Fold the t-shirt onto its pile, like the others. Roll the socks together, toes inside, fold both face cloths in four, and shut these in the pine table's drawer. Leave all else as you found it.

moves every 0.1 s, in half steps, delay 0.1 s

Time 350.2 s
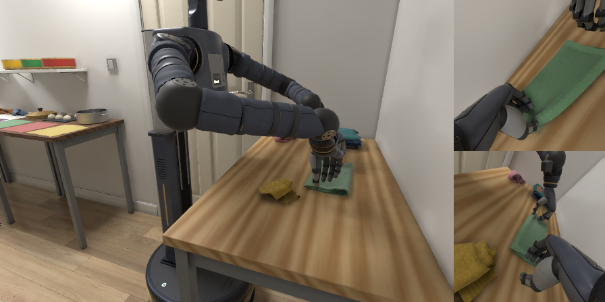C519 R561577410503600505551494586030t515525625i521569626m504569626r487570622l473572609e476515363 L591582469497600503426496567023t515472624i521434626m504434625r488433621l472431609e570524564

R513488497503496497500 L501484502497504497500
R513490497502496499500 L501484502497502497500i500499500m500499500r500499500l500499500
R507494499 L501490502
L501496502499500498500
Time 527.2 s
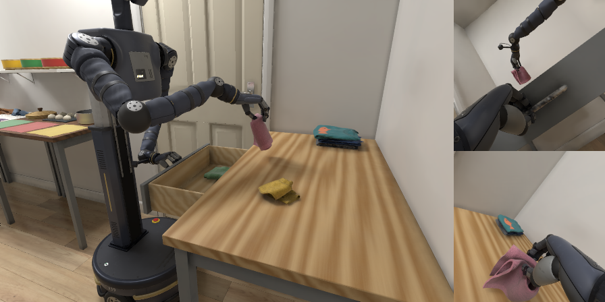C519 R527549492541590511587457524005t518541622i521562625m504560625r487555622l473557609e429532426 L436614522572558462449581528000t516458622i519444624m505445624r488445621l472442609e395557610

R448498516501470497500e474482458
R448498514503472497500e475480460
R448498514503472497500
R446498515501470496500
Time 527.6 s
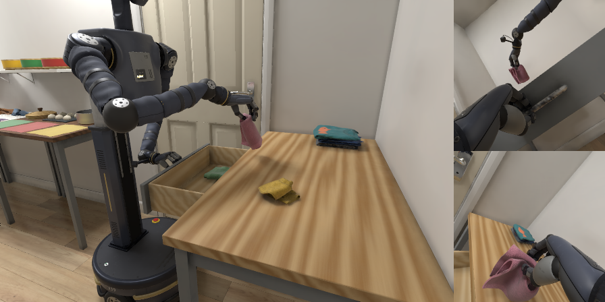C519 R516549495540589522579455541005t519541622i521562625m504560625r487555622l473557609e424529417 L436614522572558462449581528000t516458622i519444624m505445624r488445621l472442609e395557610

R448498516501470496500
R448500516501470497500
R450508515501472497500
R452516515501474497500
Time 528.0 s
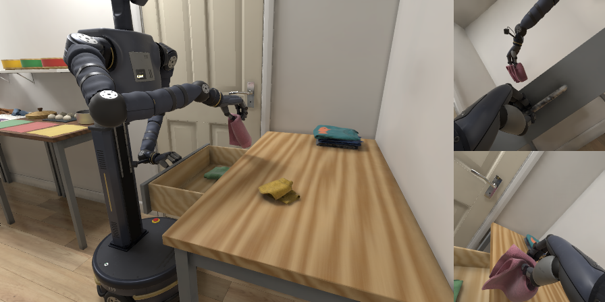C519 R505549499536588531567452557005t519541622i521562625m504560625r487555622l473557609e419523410 L436614522572558462449581528000t516458622i519444624m505445624r488445621l472442609e395557610

R452520515502474499500
R452522515502474499500
R453522517502474499500
R452522515502474499500
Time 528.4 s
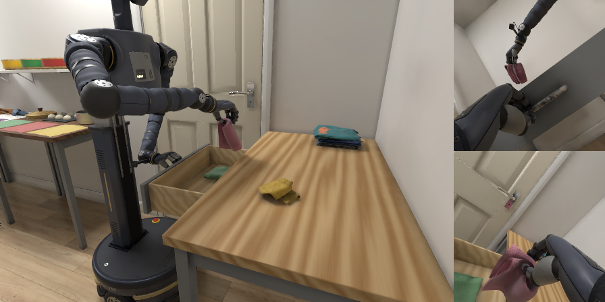C519 R495554502530587538554451569005t519541622i521562625m504559625r487555622l473557609e418516405 L436614522572558462449581528000t516458622i519444624m505445624r488445621l472442609e395557610

R458520513502478499500
R462518512501480497500
R466520513501482497500
R476526510502488499500
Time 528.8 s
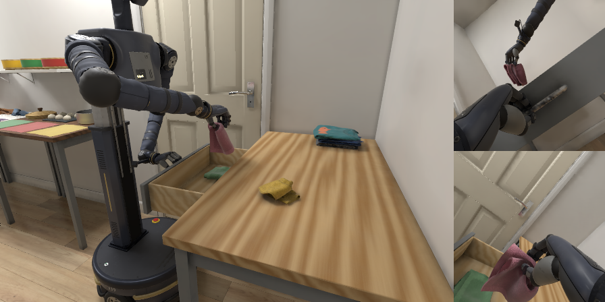C519 R486559505525586544541450576004t520541622i521562625m504559625r487555622l473557609e419509403 L436614522572558462449581528000t516458622i519444624m505445624r488445621l472442609e395557610

R485530505502490499500
R489532505502492499500
R489532505502494499500
R489532504501494497500
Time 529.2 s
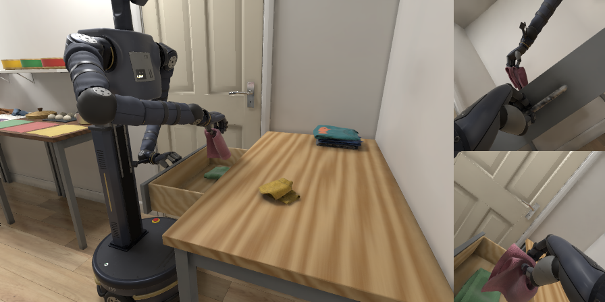C519 R483566506522586547536448578004t520541622i521562625m504559625r487555622l473557609e415521406 L436614522572558462449581528000t516458622i519444624m505445624r488445621l472442609e395557610

R489532504503492497500
R489532504503492497500
R490522503
R495508504500498500500
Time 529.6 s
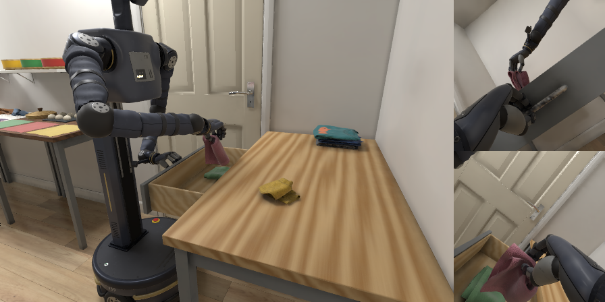C519 R482573506521584550531446578004t520541622i521562625m504559625r487555622l473557609e410530409 L436614522572558462449581528000t516458622i519444624m505445624r488445621l472442609e395557610

hold
R498498501
hold
hold
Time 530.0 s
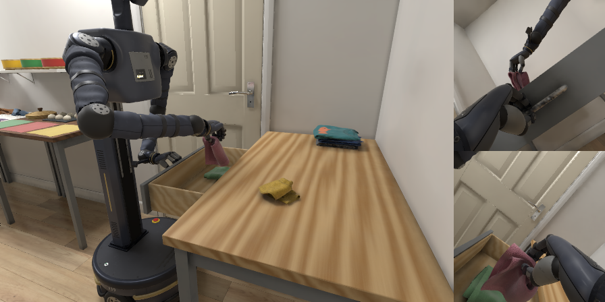C519 R481574507520584550531447579004t520541622i521562625m504559625r487555622l473557609e410531410 L436614522572558462449581528000t516458622i519444624m505445624r488445621l472442609e395557610

hold
hold
hold
hold
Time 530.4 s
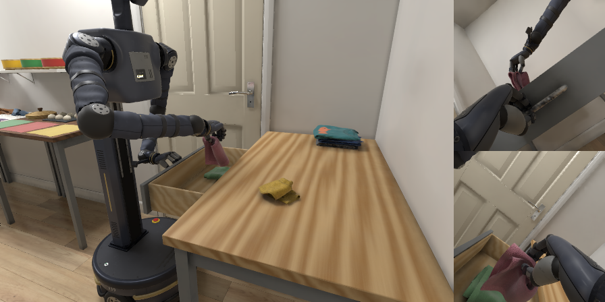C519 R481574507520585550531447579004t520541622i521562625m504559625r487555622l473557609e410531410 L436614522572558462449581528000t516458622i519444624m505445624r488445621l472442609e395557610

hold
hold
hold
hold
